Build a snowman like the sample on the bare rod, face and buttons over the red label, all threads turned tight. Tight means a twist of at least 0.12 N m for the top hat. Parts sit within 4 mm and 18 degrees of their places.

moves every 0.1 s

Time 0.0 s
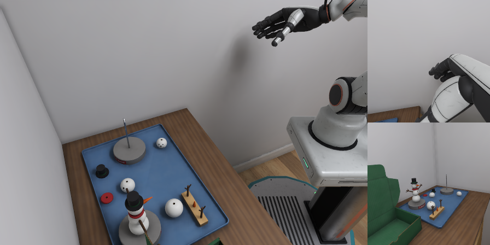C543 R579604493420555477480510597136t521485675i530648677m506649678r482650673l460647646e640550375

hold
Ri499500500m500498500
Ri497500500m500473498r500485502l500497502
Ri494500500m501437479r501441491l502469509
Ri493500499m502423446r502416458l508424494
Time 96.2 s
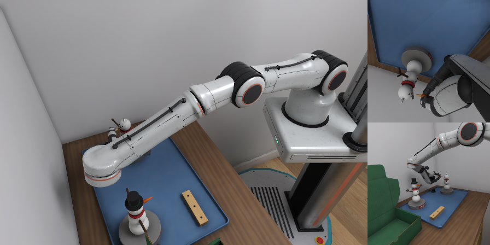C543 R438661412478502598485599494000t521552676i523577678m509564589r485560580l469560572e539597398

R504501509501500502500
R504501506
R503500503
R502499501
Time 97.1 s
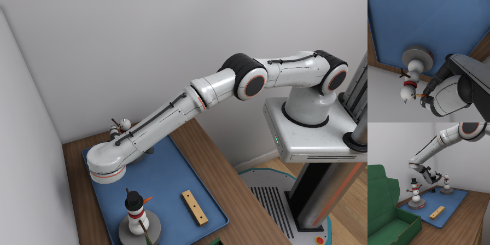C543 R439661414478504598482598492000t521552676i523577678m509564589r485560580l469560572e540590399

R502498503493499504500
R502498504495499503500
R504499505497500501500
R504500505
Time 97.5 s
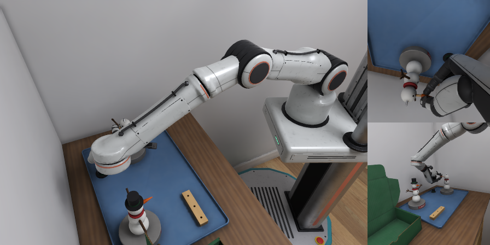C543 R440662415478510597478596485000t521552676i523577678m509564589r485560580l469560572e541583401

R503500505t503510497i502491497r500501499
R502499504
hold
hold
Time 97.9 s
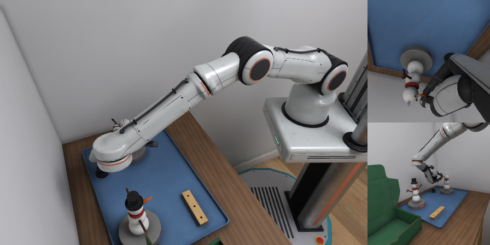C543 R441662416478510597478596485000t522552676i524577678m509564589r486561579l469560572e542581402

hold
R503500503
R504500505
R504500507
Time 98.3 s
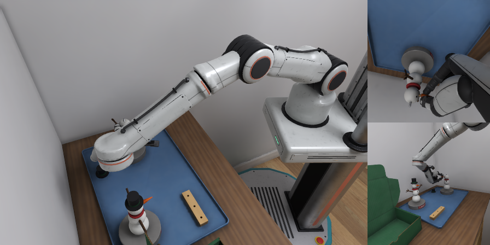C543 R442662417478510597478596485000t522552676i524577678m509564589r486561579l469560572e542580402

R504500506
R503499504
R502499502
hold
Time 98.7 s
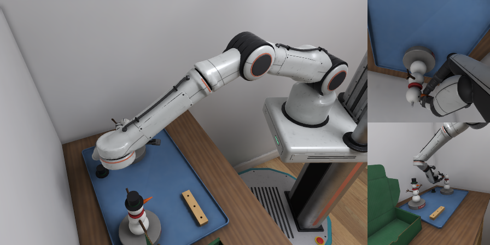C543 R442662418478510597478596485000t522552676i524577678m509564589r486561579l469560572e542578403

hold
Rt501508498i500493498
Rt500503499i500498499
Rt500499500i500501500
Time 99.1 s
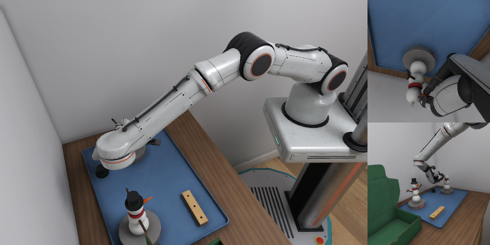C543 R442662418478510597478596485000t521552676i523578679m509564589r486561579l469560572e542578403

Rt501498500
Ri500502500
Rt501498500i500502500
Rt500494500i499507500m500499502r500499502l500499502
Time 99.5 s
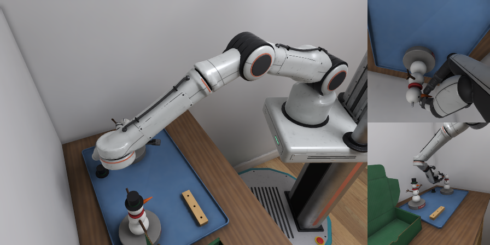C543 R442662418478510597478596485001t522549676i523580679m509564589r486561579l469560572e542579403

Rt500493500i499508500m500500503
Rt499496500m500499510r500497509l501497507
Rt499500500m500499506r500498506l502496506
Rm500497507l501498507
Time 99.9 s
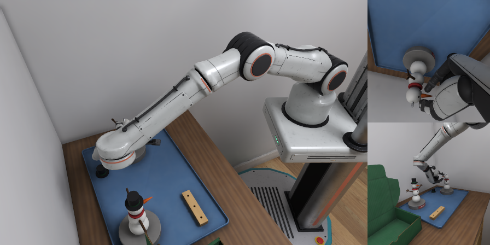C543 R442662418478510597478596485009t521545676i523588679m509562598r486558587l469556579e542579403

Rm499498506r500498504l500501504
Ri499500499r500498504l500501504
Rr500499504
Rm500501502r500500503
R500498501r500501502l501499501
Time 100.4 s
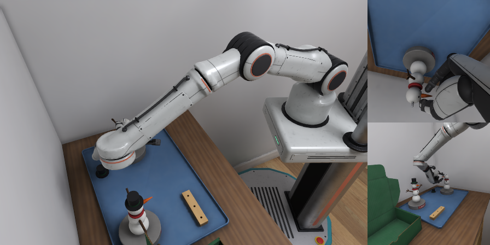C543 R442662418478510597478596485007t521545676i522587678m509560603r486556592l469556584e542579403

R496496500m500501502r500501502l501499501
R492493499
R485489498i501500500m499501501
R480486498
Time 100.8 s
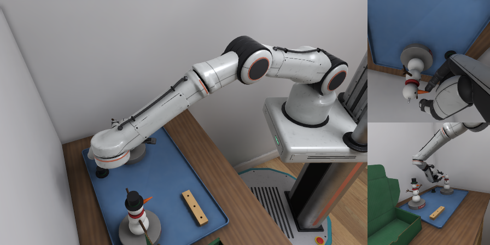C543 R438660418478510597478596485008t521545676i522588678m509561605r486557594l470555585e541582403

R481487498
R483488498
R488491499
R494494500
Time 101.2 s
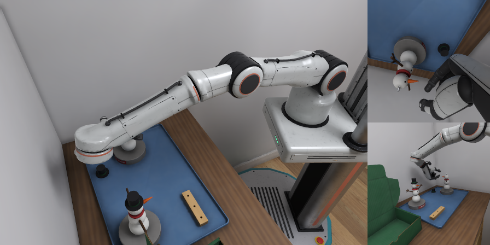C543 R430655416478511597479596484008t521545676i523588678m508562605r486557594l470555585e538593402

R498497501
hold
hold
hold
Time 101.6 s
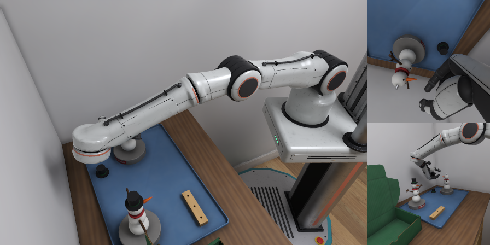C543 R429655416478510597478596485008t521545676i523588678m508562605r486557594l470555585e537595402

Rt500498501i500503501m499500501
Rt500486503i501518504m499501512
Rt500465504i503534504m497518547
Rt501454500i508546500m498557566
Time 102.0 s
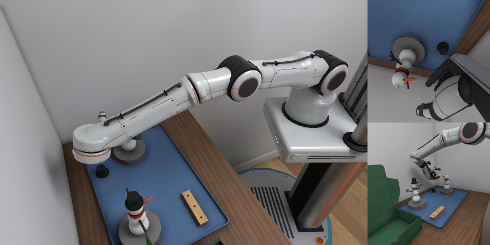C543 R429655416478510597478596485050t521521681i525615682m507569639r486557594l470555585e537595402

Rt500455495i510540496m499575555
Ri508526495m501560523
Rt500486497m503535503
Rm502516499
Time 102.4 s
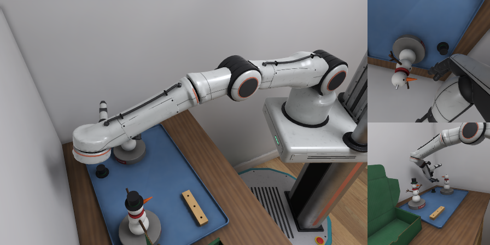C543 R429655416478510597478596485136t521485675i534648677m507644678r486557594l470555585e537595402

hold
R502499501499500501500t500508502i499497501m501496500
R503499499497502504500t500514501i499492501m501488500
R504500496495506507500t500515501i499488501m501488500
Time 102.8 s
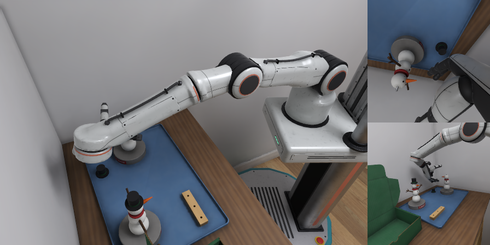C543 R430655416480512597474595483124t522495677i533642679m509640678r486557594l470555585e538593402

R506501491490511512500t500511500i500489500m500488500
R509502487486515517500t500511500i500490500m500488500
R510501486483518520500t500512500i500490500m500488500
R510503486481521520500t500512500i500490500m500488500
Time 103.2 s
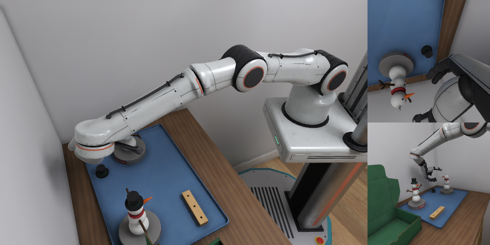C543 R434657410496526596450583475099t522508677i533629678m509626678r486557594l470555585e539587402

R506505489480523520500t500511500i500490500m500488500
R503507491480524520500t500510500i500490500m500488500
R499508494481524519500t500509500i500489500m500488500
R496508497481524518500t500509500i500489500m500488500
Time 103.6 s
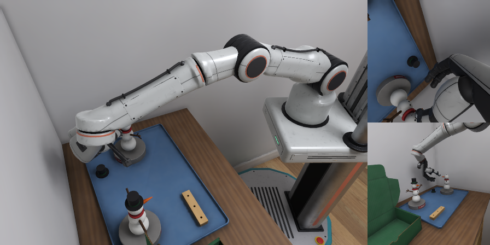C543 R436662404519558579417552481068t522522677i533614678m509609678r486557594l470555585e540581405

R493511500481526517500t500509500i500488500m500488500
R492512501481526516500t500509500i500488500m500495500
R490513503482527516500t500508500i500494500m500495500
R490513503482528515500t500503500i500494500
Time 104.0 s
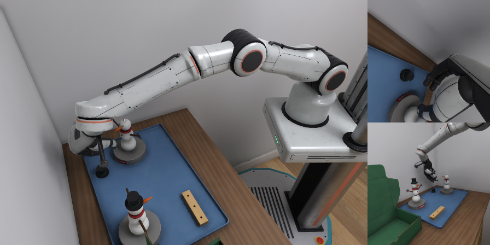C543 R432669403529582550405529508047t522533677i533602678m509600678r486557594l470555585e539579409

R491514503482528514500t500503500
R491515503482528514500t500503499i500496499m500498499r500500499l500500499
R491515503483529514500t500502500m501500500r500501500l501500500
R492515503483529512500
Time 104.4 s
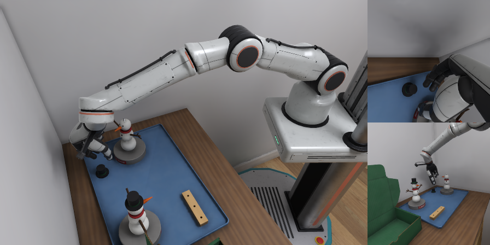C543 R428677402525596514411517543041t522535677i533598678m509598678r486557593l470555584e537579414

R493515503484527510500m500501500r500500501
R494513504486525509500
R496510502490519507500
R497506501494512505500
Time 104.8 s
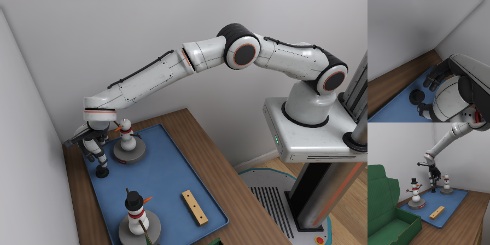C543 R424683401514598489428517567042t522535677i533598678m509599677r486557594l470555585e537579417

R499502501497506502500
R501500501
hold
hold
R501506501500502500500
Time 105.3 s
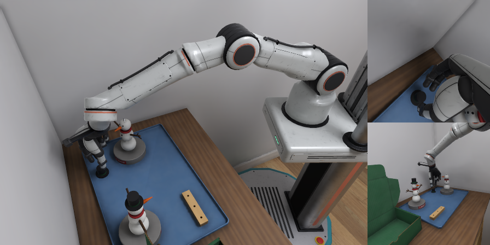C543 R424684401513598487430518569042t522535677i533598678m509599677r486557594l470555585e536579417

R501514502500504500500
R501520502500504500500
R501520502500504500500t500504500i500499501m500498501
R501517501t500506500i500497501m500496501
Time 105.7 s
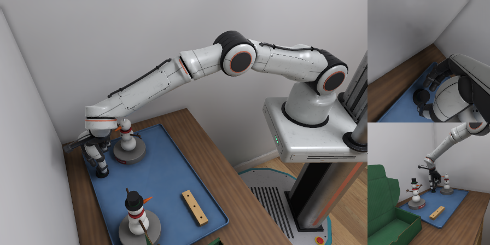C543 R424691401512598487435518573041t522536677i533598678m509598678r486557594l470555585e535585417

R501511501i500496500m500495500
R501504501t499505500i500494500m500494500
Rt499505500i500494500m500494500
Ri500495500m500495500
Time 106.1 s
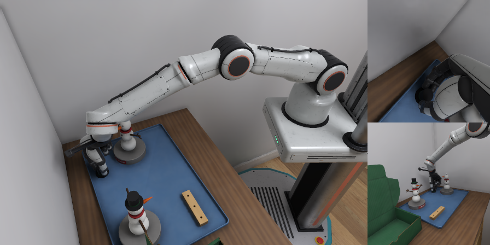C543 R424695402512598487435518574028t521542677i533591678m509591678r486557594l470555585e534587416

Rt500500499i500494500m500498500
Rt501504499i500498499m500498499r500500499
Rt501509498i500497499m500496498r500501497l500500497
Rt501513497i499496498m500495498r500500496l500500496
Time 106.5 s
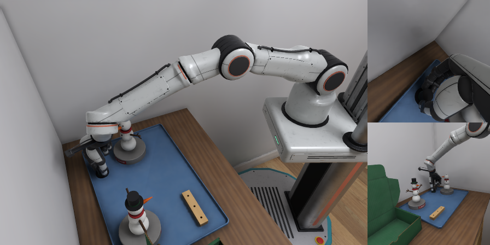C543 R424695402512598487435518574025t521543677i534589678m509590678r486557593l470555584e534587416

Rt501510498i499496499r500500496l501500496
Ri499495499r500500496l501501496
R501498501r500500496l501501496
R500491501r500500496
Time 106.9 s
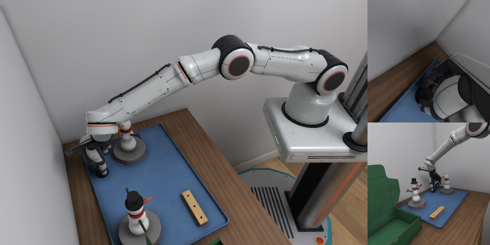C543 R424695402512598487435518574024t521544677i534589678m509590678r486557588l470556579e534586416

R498483502500499500500t501510497i499495498r499501496l500501497
R498475503500494500500m500495498r499501496l500501497
R499471504500488500500r499501496l500501497
R501469503500478501500t501511498i499494499m500494498r500501497l500501497
